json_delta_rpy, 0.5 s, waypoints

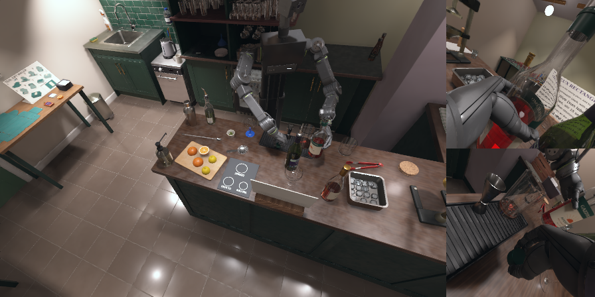R 611 -69 93, 11 -6 -99, 11 99 -4, 26, tips 12 15 104, 20 54 106, 5 54 105, -9 36 47, -18 35 43. L 701 116 207, 54 -77 -33, -82 -57 -3, 70, tips 12 5 104, 17 -83 106, 3 -74 107, -12 -76 102, -23 -79 90. Base. Camera 1430 -316 1141, -61 -8 -79, 0 99 -10

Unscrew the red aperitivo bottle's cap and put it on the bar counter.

{"right": {"position": {"x": 6.5, "y": -11.0, "z": -62.1}, "rotation": {"roll": 3.2, "pitch": 6.5, "yaw": -13.1}, "grip": 0.13, "thumb": {"thumb_x": 1.0, "thumb_y": 10.6, "thumb_z": -1.5}, "index": {"index_x": -1.0, "index_y": -5.7, "index_z": -1.7}, "middle": {"middle_x": 0.0, "middle_y": -5.5, "middle_z": -2.0}, "ring": {"ring_x": -0.2, "ring_y": -0.3, "ring_z": 0.4}, "little": {"little_x": 0.3, "little_y": 0.0, "little_z": -0.1}}, "left": {"position": {"x": -1.1, "y": -0.2, "z": 2.1}, "rotation": {"roll": 0.2, "pitch": 0.0, "yaw": 0.0}, "grip": 0.69, "thumb": {"thumb_x": 8.7, "thumb_y": -59.9, "thumb_z": -11.1}, "index": {"index_x": 0.4, "index_y": 29.3, "index_z": 1.1}, "middle": {"middle_x": 1.0, "middle_y": 16.9, "middle_z": -4.0}, "ring": {"ring_x": 1.2, "ring_y": 2.9, "ring_z": 0.0}, "little": {"little_x": 0.1, "little_y": -0.1, "little_z": 0.0}}, "base": {"forward": 0.0, "left": 0.1, "turn_left": 0.0}}
